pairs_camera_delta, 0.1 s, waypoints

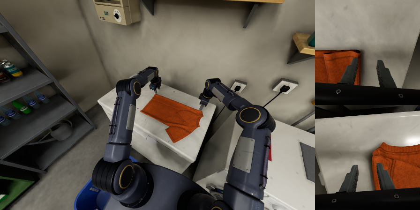R 339 11 827, 3 61 79, -52 68 -51, 36. L -2 -130 950, 15 44 88, 50 -80 32, 36. Base. Head 20 49. Camera 687, 0 -66 -75

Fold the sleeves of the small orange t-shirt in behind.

R: position x=-5 y=+4 z=-4 | L: position x=-4 y=+2 z=-5 rotation rx=-0.3 ry=+0.0 rz=+0.0 | base forward=+0 left=+0 turn_left=+0.0 | head pan=-0.7 tilt=-0.3
